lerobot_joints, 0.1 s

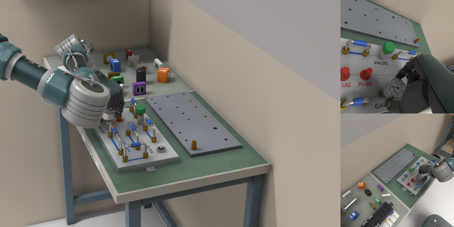R joints 64 42 -83 129 34 -111 112, 441 -106 62, 0 0 -100, 83 -56 0, 24, tips 16 20 125, 15 73 126, 7 45 62, -10 42 56, -22 42 51. Torso joints 690. Base. Camera 9 -1581 840, 35 82 -45, 92 -38 2
{"j1.pos": 64.0, "j2.pos": 41.7, "j3.pos": -83.0, "j4.pos": 129.4, "j5.pos": 34.3, "j6.pos": -110.6, "j7.pos": 112.2, "grip.pos": 25, "thumb_x.pos": 15.9, "thumb_y.pos": 19.5, "thumb_z.pos": 124.5, "index_x.pos": 15.2, "index_y.pos": 72.6, "index_z.pos": 125.6, "middle_x.pos": 6.7, "middle_y.pos": 45.2, "middle_z.pos": 62.5, "ring_x.pos": -10.4, "ring_y.pos": 42.2, "ring_z.pos": 56.0, "little_x.pos": -22.1, "little_y.pos": 42.1, "little_z.pos": 50.5, "t1.pos": 690.5, "forward.pos": 0.0, "left.pos": 0.0, "turn_left.pos": 0.0}

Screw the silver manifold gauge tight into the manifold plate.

{"j1.pos": 67.5, "j2.pos": 44.9, "j3.pos": -87.0, "j4.pos": 131.2, "j5.pos": 34.4, "j6.pos": -103.6, "j7.pos": 106.8, "grip.pos": 27, "thumb_x.pos": 17.0, "thumb_y.pos": 18.7, "thumb_z.pos": 124.5, "index_x.pos": 15.2, "index_y.pos": 74.6, "index_z.pos": 125.6, "middle_x.pos": 6.7, "middle_y.pos": 45.2, "middle_z.pos": 62.4, "ring_x.pos": -10.6, "ring_y.pos": 42.4, "ring_z.pos": 55.9, "little_x.pos": -21.7, "little_y.pos": 42.1, "little_z.pos": 50.4, "t1.pos": 690.2, "forward.pos": -0.2, "left.pos": 0.0, "turn_left.pos": 0.0}
